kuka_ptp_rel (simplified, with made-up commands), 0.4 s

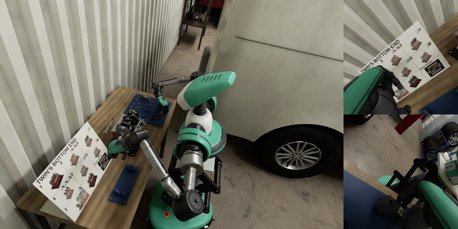R joints 97 82 -105 106 117 -99 -150, 323 -352 48, 5 24 -97, -98 21 0, 16, tips 15 32 124, 24 63 125, 6 63 125, -10 40 63, -21 39 57. L joints 101 101 -63 134 90 -81 33, 381 339 282, 0 1 -100, -100 1 0, 22, tips 15 -21 124, 15 -73 125, 6 -43 74, -10 -40 66, -21 -39 60. Torso joints 230. Base. Camera 96 935 1112, 9 -77 -63, -96 -23 14

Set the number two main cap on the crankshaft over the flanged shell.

R: PTP_REL {A1 4.00, A2 1.26, A3 6.05, A4 2.46, A5 5.52, A6 -6.18, A7 8.41}
R: GRIP(1.2)
R: SET_ring({ring_x 0.2, ring_y 1.2, ring_z -4.5})
R: SET_little({little_x -0.6, little_y 0.6, little_z -3.1})
L: PTP_REL {A1 -0.02, A2 0.03, A3 -0.04, A4 -0.02, A5 -0.01, A6 0.06, A7 -0.04}
